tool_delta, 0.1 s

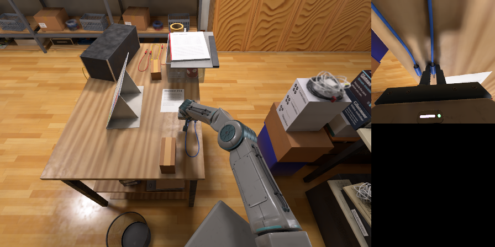R 19 858 671, 4 91 41, -100 0 10, 13. Base. Head 42 53. Camera 1613, 0 80 60, 100 0 0

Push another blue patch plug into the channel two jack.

R490501475500500500487 B500500501
